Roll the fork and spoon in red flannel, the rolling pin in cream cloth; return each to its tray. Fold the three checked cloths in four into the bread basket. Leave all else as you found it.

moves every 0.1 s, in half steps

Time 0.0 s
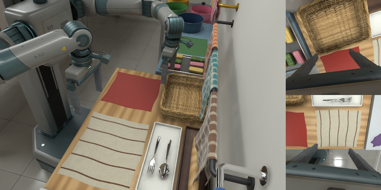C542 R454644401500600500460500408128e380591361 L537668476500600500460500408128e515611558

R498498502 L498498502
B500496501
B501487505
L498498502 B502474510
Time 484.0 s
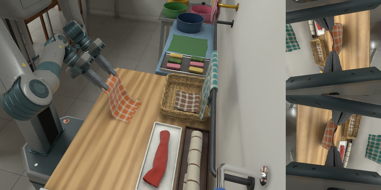C542 R466657436569572488570430482002e425602361 L473657462566572477431570518002e411649550

R585424534e580444529 L585422534
R593426543e585440538 L593426543
R596434549e580444543 L596434547
R596442549 L596444549
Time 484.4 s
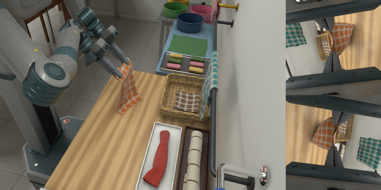C542 R482645443568572487570431482002e438593367 L488645468566572477430569518002e425646550

R595458543 L594458545
R591472536 L593470539
R589484532500500496500 L591484532500498496500
R590492530 L590492528
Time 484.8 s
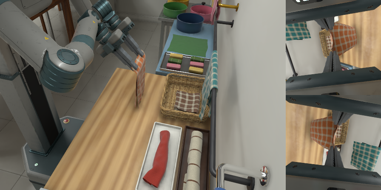C542 R498639449568572487570431482002e447588374 L505639475566572477431570518002e437642554

R592496528499500492500e531484535 L590498528499500494500
R592498526499500492500e525496536 L592498526497500492500
R590498524497500490500e519504534 L590500524497500490500
R587498518497498490500e515504530 L589498518497500488500
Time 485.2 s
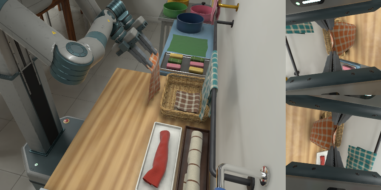C542 R515639454571569486567428482002e451587380 L521639480569569477433573517002e443638559

R584500508497498488500e514498523 L586498508497500488500
R583502495499500488500 L583500497497500490500
R579506487499500488500 L579504487497500490500
R578510481499500490500 L578510481497500490500
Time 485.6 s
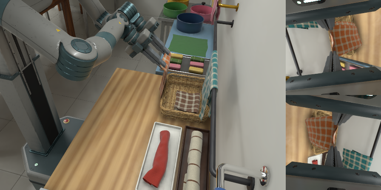C542 R530640455575564486562423483002e454586384 L536640480573564476438577516002e448636561

R576518479497498490500 L576520479497500490500
R576526479497498490500 L576526479497500488500
R574532479497500490500e504508518 L574532479497500488500
R574536479497500488500e506510525 L574536479497500488500
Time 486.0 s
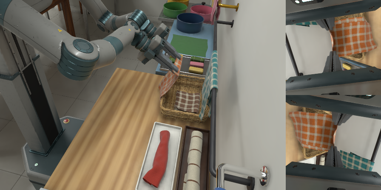C542 R544644451579559485558420485002e454587386 L550644477577559475443581515002e451634558

R572536480497500490500 L572536480497500490500
R570538480499500490500 L570536480497502492500
R568536480499500492500 L568536480497502492500
R568536482499500492500 L568534480499500492500
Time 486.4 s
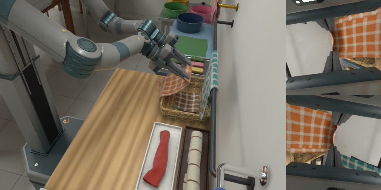C542 R557651448582555484553416486002e455590391 L563651473580554474447584514002e455632554

R570536480499498492500 L570536480499500492500
R570536480499498492500 L570536478499500492500
R566536480499500492500 L566536480499500492500
R558534483499500494500 L560534481499500494500
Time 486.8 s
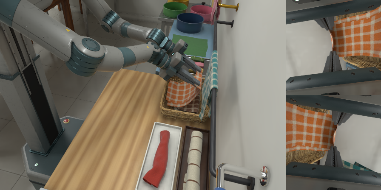C542 R570658444585551484549414487002e456593399 L576658470582550473451586513002e459630547

R547528486499500494500 L548526484498500496500
R535520491 L535520489498500496500
R518512496 L519510494
hold
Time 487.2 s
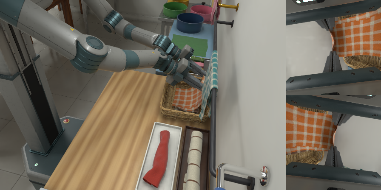C542 R577662442586549483547413488002e457595406 L584662468583548473453588512002e462628542

hold
hold
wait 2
R496496500
Re506494505 L496496500
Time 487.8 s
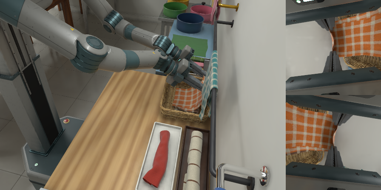C542 R577663442586549483547413488002e457595406 L584662468583548473453588512002e462627542

R496496498
L496496500
hold
hold
R488512503500500502500 L488512503502500504500
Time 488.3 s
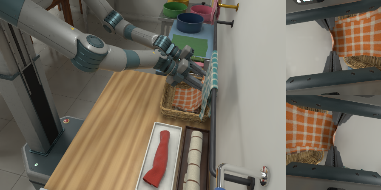C542 R577662442586549483547413488002e458594406 L584662468583548473453588512002e462628542

R477526506501500506500 L477526506501500506500
R465536511503500510500 L465536509503500510500
R457538510503500512500 L459538510503500510500
R451534510503500512500 L453534512503500512500
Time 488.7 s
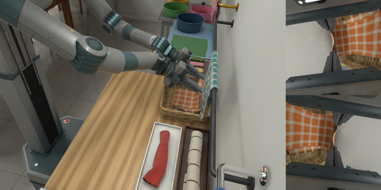C542 R573668444583553484551415487002e456596405 L579667469581553474449585513002e460629543

R447532509503500514500 L447532509503500514500
R445530509505500514500 L445530509505500516500
R445530509505500516500 L443532509505500516500
R445536509505500516500e493504489 L447536509505500514500
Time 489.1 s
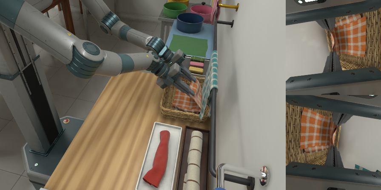C542 R564674445579560485558420485002e454598402 L570673471576560475442580515002e457632546

R447540507505500516500e495506493 L447540507505500514500
R449544509505500514500e492510497 L451544508505500514500
R453546508505500514500 L453544508505500514500
R457544508503500514500 L457544508503502516500
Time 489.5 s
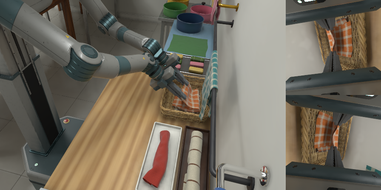C542 R555681447573567487565426483002e452600400 L562681472570567477435574517002e454633548

R459540508503500514500 L459542508503500516500
R463534509503500514500 L465536509503500514500
R469528509503500512500 L469528507503500510500
R482516504 L480516504503500506500
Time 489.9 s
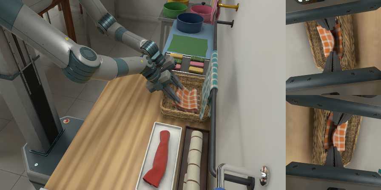C542 R549688448567573488571432482002e451602400 L556688474564573478429568518002e452634549

L490506501
hold
R498498500
L498498500
hold
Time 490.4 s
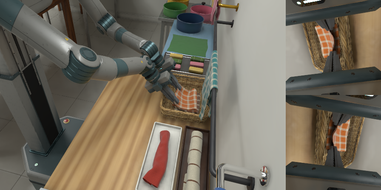C542 R548689448566574488572433481002e451602400 L555689474563574478428567519002e452634549

R498496500500500500510 L500496500500500500510
R502496498500500500507 L502496498500500500507
R504494498500500500511 L504494498500500500508
R506492499 L504492498
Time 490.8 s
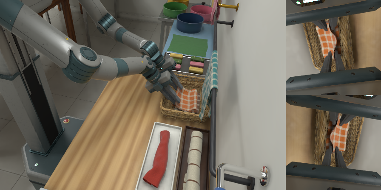C542 R549689448566574488572433482014e451602401 L555689474563574478428567519014e452634549

R504490498500500500505 L504490498500500500505
R502490498 L502488498
R496488500 L498486500
R492484499 L492484501
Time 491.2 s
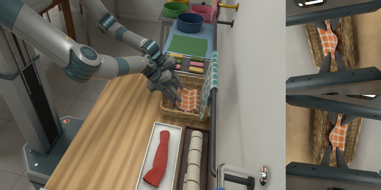C542 R549687448566574488572433482019e452601400 L556687473563574478428567519019e453634549

R484478503500500498503 L486480505500500500503e491506505
R476474504 L477474508
R469466505 L471464509
R468456503e501480472 L469456511
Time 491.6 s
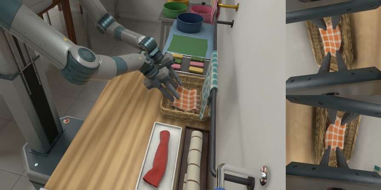C542 R546684449566574488572433481022e451600397 L553683474563574478428567519022e451635551

R467450505 L469450511
R472448503 L473448512
R478458502500500502503 L479456506500500500503
R488472501
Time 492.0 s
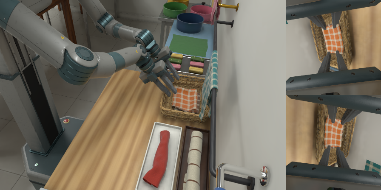C542 R541675449566574488572433482025e451596392 L548674476563574478428567519025e450635555

hold
L498496502
R498498500
hold
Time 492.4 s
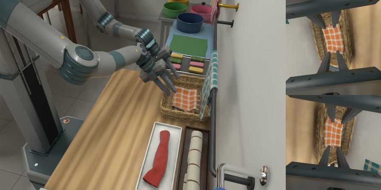C542 R541674449566574488572433482025e452596391 L548674477563574478428567519025e450635555

hold
hold
R495482489500500496500 L495484491498500496500
R492466477499502492500 L493466483499500492500
R487448463497502490500 L490448475499500488500
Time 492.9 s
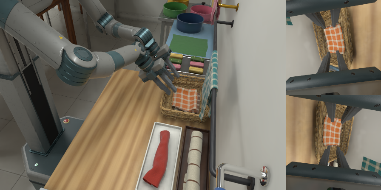C542 R541671447568573487570431481025e451595389 L548671475565573478430569518025e449635555

R484436454495502488500 L489436469499498486500
R485426446493502485500e487472445 L489426463497498484500
R483422442493502483503e485468440 L490420459495498484503
R483418440493502483500 L488414459496498482500
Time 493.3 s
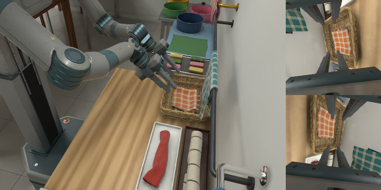C542 R538659438574566484564425483028e448591379 L546658469572566477436575517028e449636551

R483414438493502483500 L488414459498498482500
R483414438493502483500 L488414457498498482500
R484416436493502483500 L490416459497498484500
R483422438495502486500 L492420459497498486500
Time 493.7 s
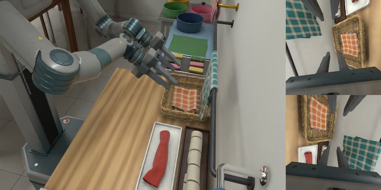C542 R535644427579558481556419485028e444585368 L544644461578558477444582515028e450636545

R487424441495502486500e475462446 L491424461497498486500
R491422439495502488500 L496422459497498486500
R494420435495502488503 L498420460497498488503
R498420434495502488500 L504418458497500488500
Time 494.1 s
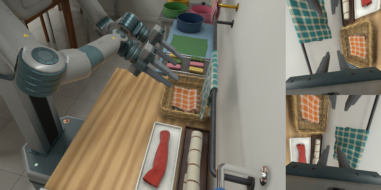C542 R534631416583551479550414487031e439579359 L544631454583551477450586513031e452634538

R500420432497500488500 L506420454497500488500
R504422432497500488500 L512420453497500488500
R508422430497502490500e468456455 L514424453497498488500
R512428435497502490500e473454461 L518428455497498488500
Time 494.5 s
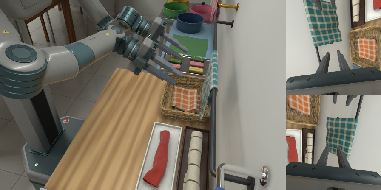C542 R535618404586545478544411488031e433572350 L546618446586545477457589511031e457630529

R516434437495502489500 L520436458497500490500
R518444439495500489500 L522444462497500490500
R521452446497500490500 L523452464497500490500
R527464448497500490500 L529464466497500490500
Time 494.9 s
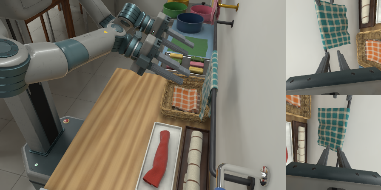C542 R538610394589540477539408490031e428566344 L550610439589540477461592510031e461626522

R532472453497500490500 L535472467497500490500
R544480456497500490500 L547480466497500490500
R552484457497500490500 L555484467497500490500
R552488462497500490500 L555486471497500490500
